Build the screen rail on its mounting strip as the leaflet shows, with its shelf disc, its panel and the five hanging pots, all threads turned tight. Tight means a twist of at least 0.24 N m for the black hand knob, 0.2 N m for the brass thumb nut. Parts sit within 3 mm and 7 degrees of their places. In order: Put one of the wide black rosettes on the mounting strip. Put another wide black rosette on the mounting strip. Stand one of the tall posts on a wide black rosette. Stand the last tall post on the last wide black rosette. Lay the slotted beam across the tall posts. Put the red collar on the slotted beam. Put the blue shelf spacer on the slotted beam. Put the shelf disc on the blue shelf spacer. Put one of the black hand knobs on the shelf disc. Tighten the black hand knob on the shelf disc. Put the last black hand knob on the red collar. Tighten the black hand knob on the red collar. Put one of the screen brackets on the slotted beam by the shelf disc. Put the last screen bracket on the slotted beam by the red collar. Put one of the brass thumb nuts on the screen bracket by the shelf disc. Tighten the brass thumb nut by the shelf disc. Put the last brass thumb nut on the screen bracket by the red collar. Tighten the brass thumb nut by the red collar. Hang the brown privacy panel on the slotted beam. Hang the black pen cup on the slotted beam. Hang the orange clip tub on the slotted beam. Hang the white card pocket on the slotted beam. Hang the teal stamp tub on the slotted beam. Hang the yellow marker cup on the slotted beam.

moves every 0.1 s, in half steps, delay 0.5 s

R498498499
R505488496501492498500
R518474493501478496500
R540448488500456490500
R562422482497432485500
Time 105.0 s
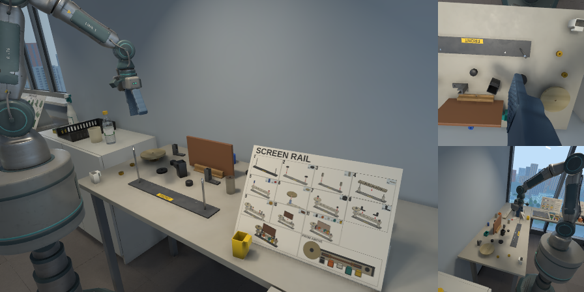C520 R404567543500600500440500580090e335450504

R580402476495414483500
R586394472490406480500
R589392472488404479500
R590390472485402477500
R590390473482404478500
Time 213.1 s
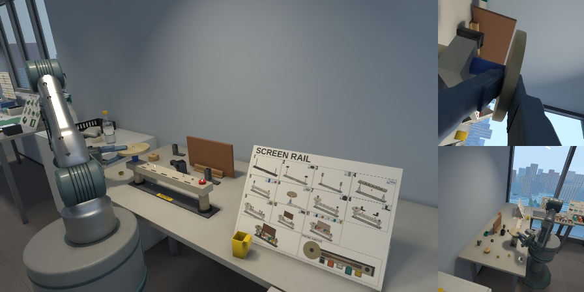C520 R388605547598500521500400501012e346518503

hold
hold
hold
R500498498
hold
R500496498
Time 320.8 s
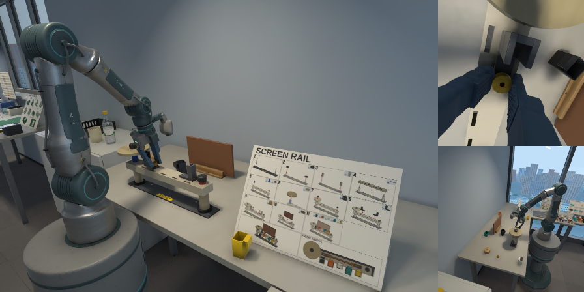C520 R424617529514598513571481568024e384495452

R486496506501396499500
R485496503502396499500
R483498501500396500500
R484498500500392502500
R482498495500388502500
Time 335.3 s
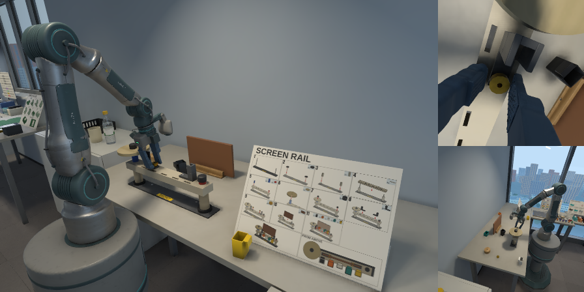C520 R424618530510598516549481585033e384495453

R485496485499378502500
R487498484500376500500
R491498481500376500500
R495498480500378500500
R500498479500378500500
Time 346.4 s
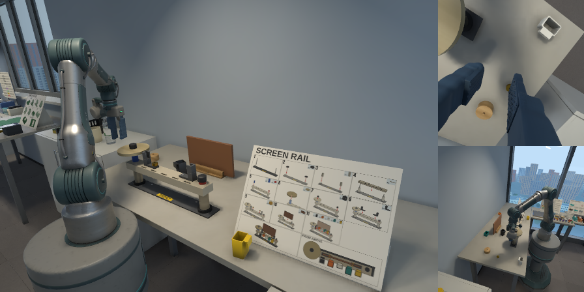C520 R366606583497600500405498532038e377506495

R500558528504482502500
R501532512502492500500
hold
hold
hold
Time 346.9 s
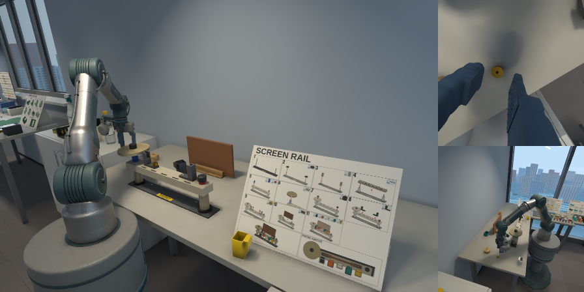C520 R365630601494600499400494497038e376519515

hold
hold
R500510498
R500524498
R500544498
R500552498
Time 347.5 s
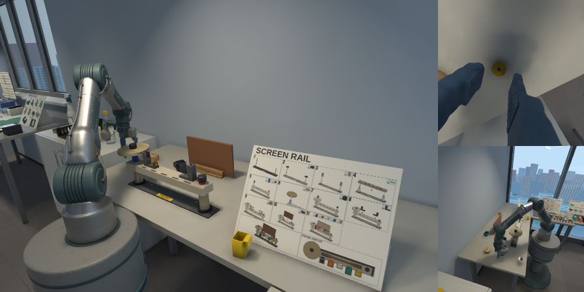C520 R365636604493600499401493491038e376524521

R502548496
R504534496
R504518498
R502508498
R502500498502500500500
R500498498502500500479
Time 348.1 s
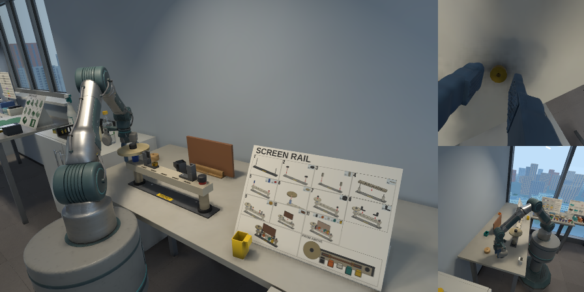C520 R366646604494600499401493491038e376529525

hold
R500498498
hold
hold
hold
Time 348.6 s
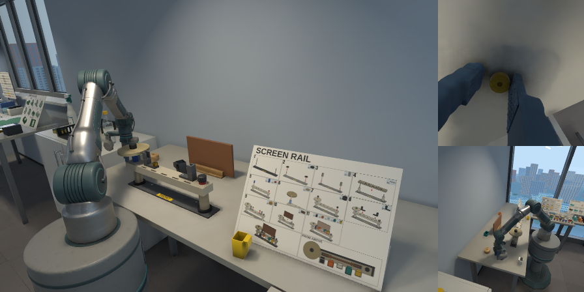C520 R366650604493600500401493491038e376530526

R500490498
R500476498
R500448498
R500424498
R500402496
R500392496
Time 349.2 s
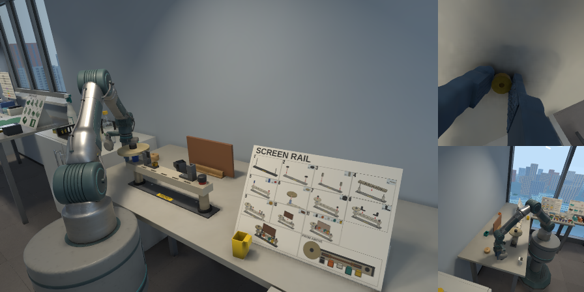C520 R366650604493600500401493491025e376529526

R500388498
R498388500
R498390498
R500396496
R500420496
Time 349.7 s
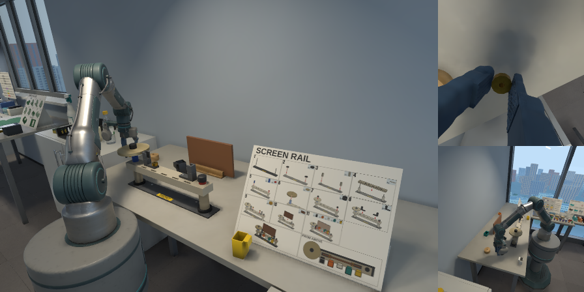C520 R367633604493600500401493491025e377524520

R500448498
R498476500
R500490498
hold
hold
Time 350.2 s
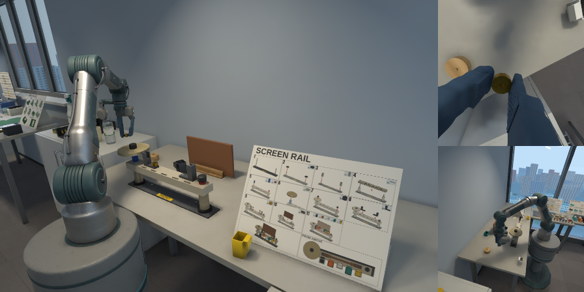C520 R367606604493600500401493491025e377516512

hold
hold
hold
R498498496
hold
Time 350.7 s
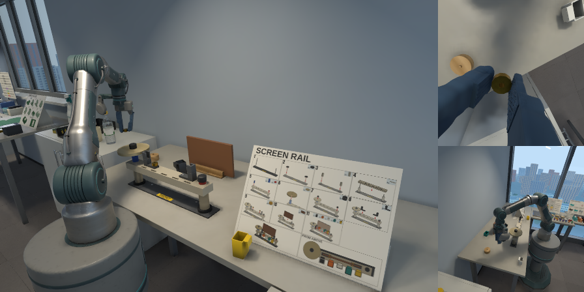C520 R367601604493600500401493491025e378515511

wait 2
B501497500
B503489500
B506477500
B509464500
B511453500
B514445499
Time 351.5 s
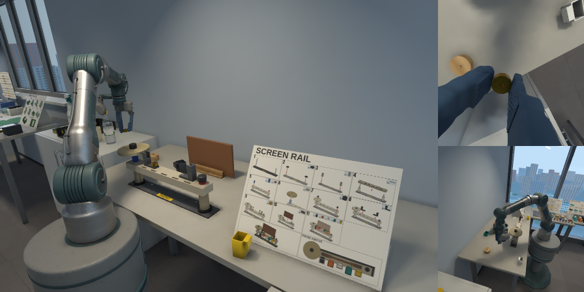C520 R366602604493600500401493491025e378515511

B515439499
B516436499
B516435500
B516437500
B515441499
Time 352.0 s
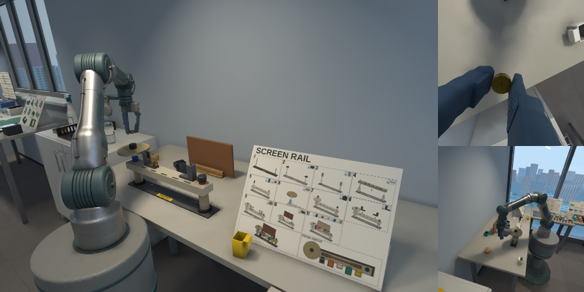C520 R380601593493600500401493491025e388515502

B513448499
B511457499
B508468500
B505480500
hold
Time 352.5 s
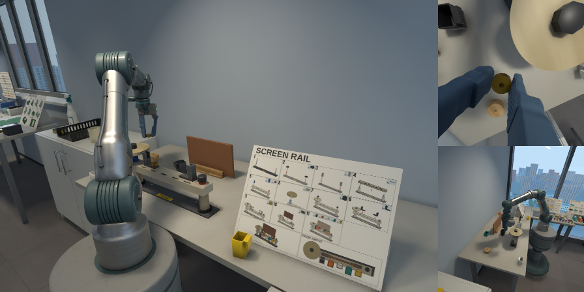C520 R406602572493600500401493491025e414515481

hold
hold
hold
hold
hold
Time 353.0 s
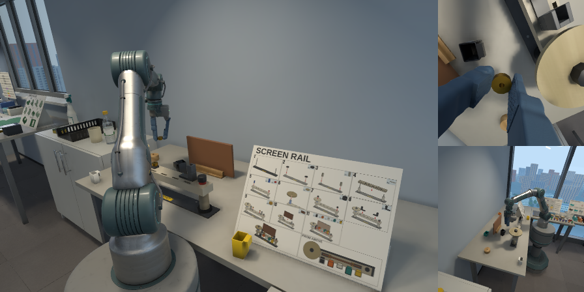C520 R420602560493600500401493491025e430516468

hold
R507488486502486500500
R516480471502468498500
R530478449504440496500
R539484432503416496500
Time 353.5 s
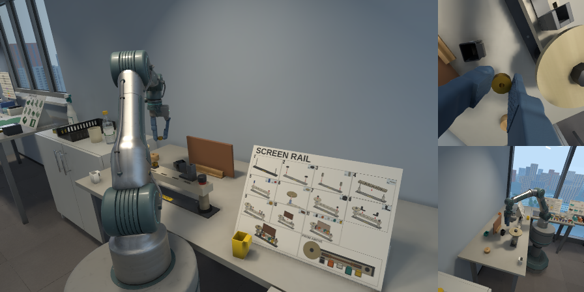C520 R420602560493600500401493491025e431515467

R546496420503400497500
R550508415502394496500
R550516412501394496500
R550516414500394494500
R550514415500392496500
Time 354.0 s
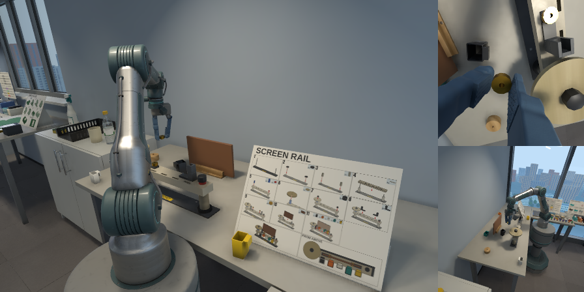C520 R424599554495600501408495461025e432512462

R550512414498392494500
R550514414497394494500
R548514414496394496500
R549514415495394497500
R550514419495396498500
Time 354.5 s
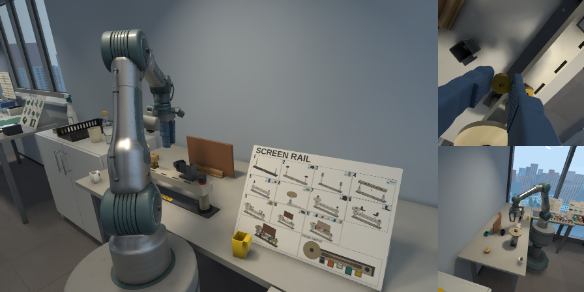C520 R437602532498600499477499403025e436503446

R542522427495408497500
R535528438494424497500
R521528461496452498500
R510520481497476499500
R503510492499492498500
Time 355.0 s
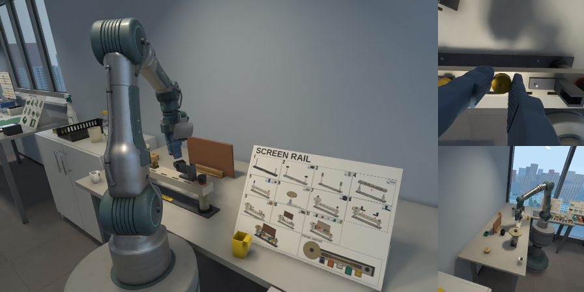C520 R450606511503600497566496425025e438498430

hold
hold
hold
R500502496
R501506493
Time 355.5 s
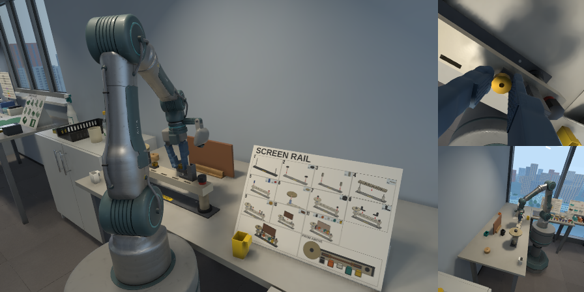C520 R456613500506600496593493464025e438496424

R504510488
R505512485
R503514490
R500514496
R499510496
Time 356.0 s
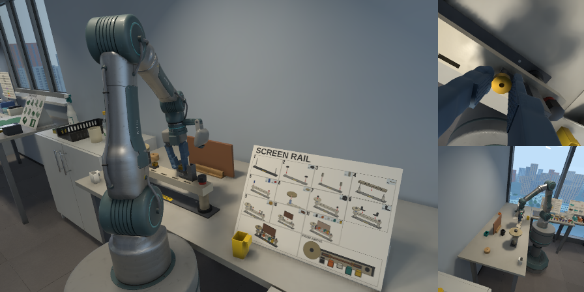C520 R457614500507600496593493464025e438496424

R499506496500508500500
R495502493499548498490
R493502488498592501500
R489502488500616500500
R487502490499620498500
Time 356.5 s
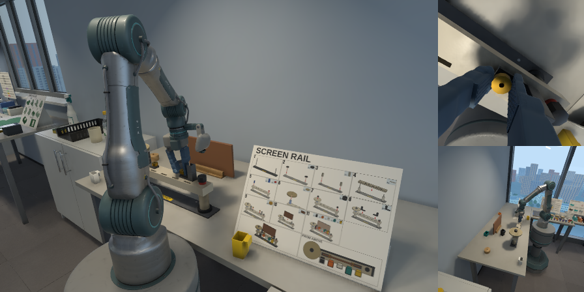C520 R457618498506600496593493464024e439497425

R486502492498622499500
R485502495499622502500
R484502498500622502500
R486502502500622502500
R487500505498622500500
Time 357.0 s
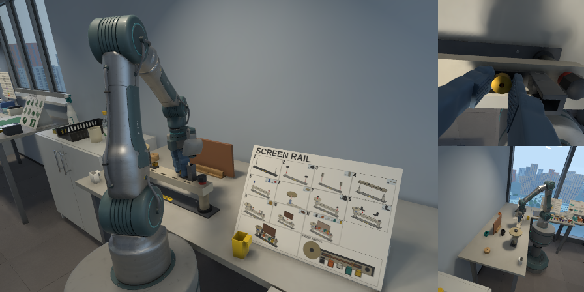C520 R456618496503600494553493416024e439497425

R488496508498622501500
R490494510500622500500
R492490509502614501500
R494490506502572501500
R498490501502528501500
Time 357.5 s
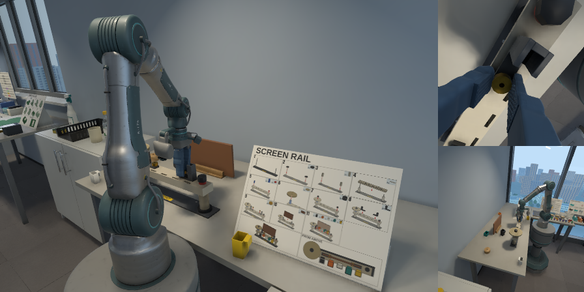C520 R453618497495600495451493413024e439497425

hold
hold
R498494498
R499496496500492500510
R498498489500452502508
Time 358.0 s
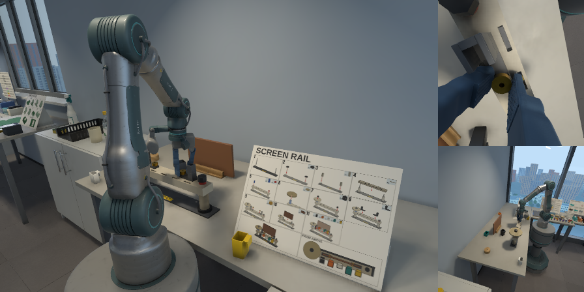C520 R451618499493600500402493481024e439497424

R499498484500408502500
R505498483497384503500
R508496484493378505500
R513496488491378505500
R517498489488378504500
R519498493489380501500
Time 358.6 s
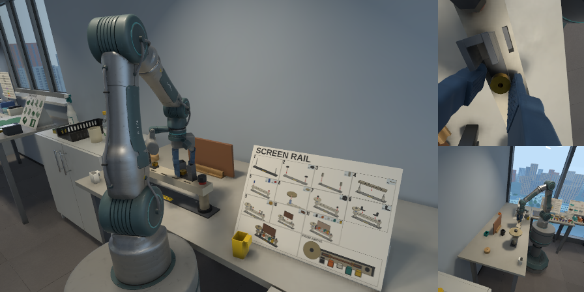C520 R451618497493600498413492452034e439497424

R518496496489380498500
R516496500494380498500
R515498505498378498500
R513498510501378498500
R506496512501396498482
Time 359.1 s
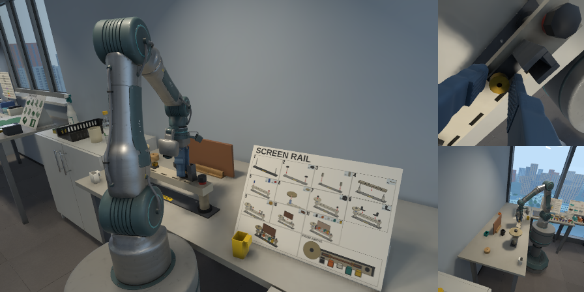C520 R455618495500599484502484401032e440498430

R498496504500476500500
R493498492500564500500
R491500489500612500500
R488500489500622500500
R486498492500624500500
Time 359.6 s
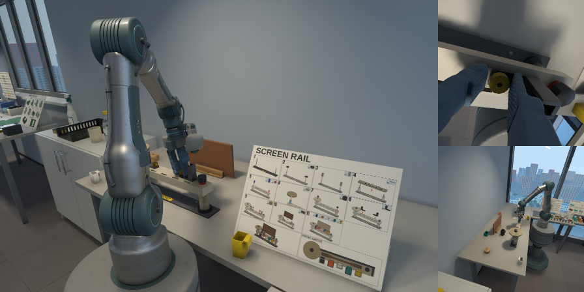C520 R458618497516598489582480446032e438497429

R485498493500624500500
R484498497498624500500
R484498500498622500500
R486498503498622500500
R487500506500622500500
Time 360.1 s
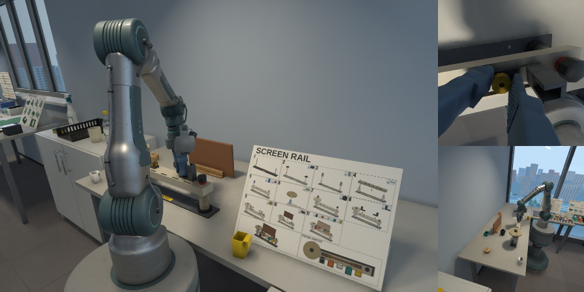C520 R455617496504598481524481405025e439498432

R489500509500622500500
R492498509499606502510
R495498497497526501507
R498498485500438500500
R503498482500388500500
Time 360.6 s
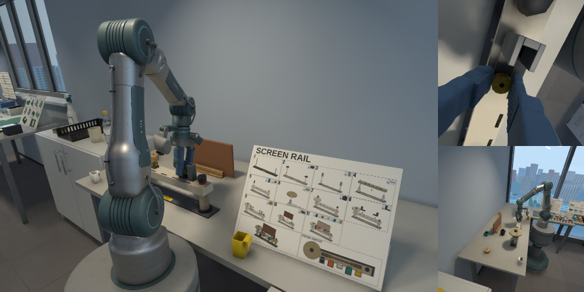C520 R452617497487598486434481427025e441498431

R511498483500378500500
R516498487499378502500
R518498491500378500500
R518498496500380500500
R518498498500380498500
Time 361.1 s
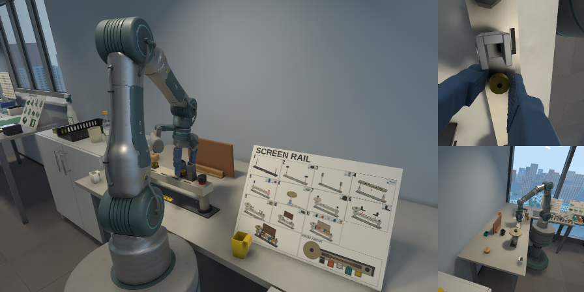C520 R451618497484598490419481444032e441498429

R518498502500380500500
R515498505500380500500
R512496512500380500500
R506496512501394498482
R500498503501474499500
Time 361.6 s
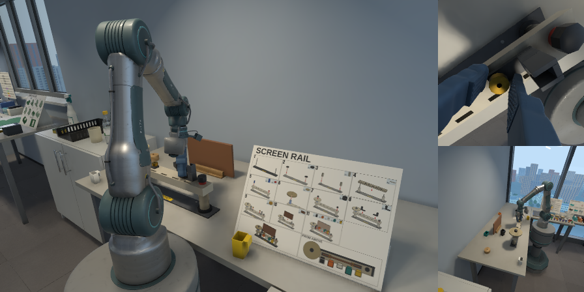C520 R455618495502598481512481403032e440498431

R492498491502564499500
R488498488500614500500
R487498488500622500500
R486498492500622500500
R485498493500622500500
